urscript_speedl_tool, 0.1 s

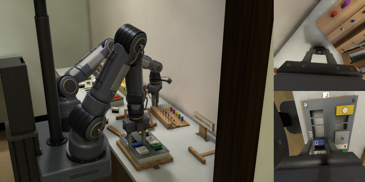R -18 749 1293, 0 100 0, 91 0 41, 54. L 92 782 1827, 0 100 0, -42 -1 -91, 43. Base. Camera 1576, -1 36 93, 100 2 0

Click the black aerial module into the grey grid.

speedl(in_tool([-0.021, 0.014, -0.102, 0.00, 0.00, 0.00]), a=5) # right
rq_move(130) # right
speedl(in_tool([-0.001, 0.004, -0.130, 0.04, -0.01, 0.13]), a=5) # left
rq_move(178) # left
set_base([0.000, 0.000, 0.00])
